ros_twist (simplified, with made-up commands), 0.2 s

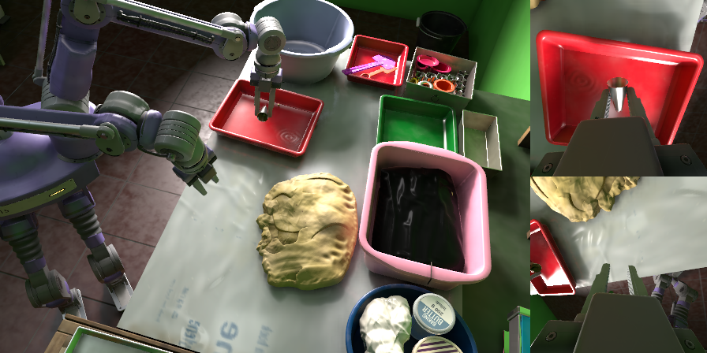R 365 386 162, -17 27 -95, 29 -91 -31, 27. L 150 653 84, 5 -5 -100, -58 -81 1, 25. Camera 933 169 965, -52 33 -79, 49 87 5

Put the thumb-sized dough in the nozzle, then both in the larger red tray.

right_twist: {linear: {x: 0.000, y: 0.000, z: 0.000}, angular: {x: 0.00, y: 0.00, z: 0.00}}
right_gripper: {position: 0.027}
left_twist: {linear: {x: -0.064, y: 0.078, z: -0.104}, angular: {x: 0.16, y: 0.25, z: 0.00}}
left_gripper: {position: 0.017}
